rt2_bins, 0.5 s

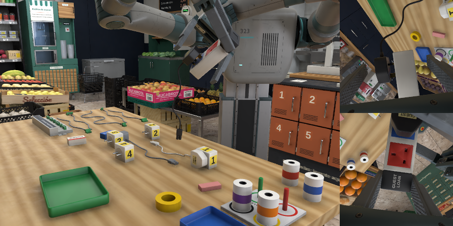R 565 -169 357, -26 48 -83, -91 17 38, 55. L 533 -252 300, 72 -38 -58, -15 73 -67, 128. Camera 1394 -271 364, -97 -6 -23, -6 100 0

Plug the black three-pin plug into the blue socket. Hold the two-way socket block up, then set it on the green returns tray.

0 128 128 128 128 128 128 165 128 128 128 129 128 128 151
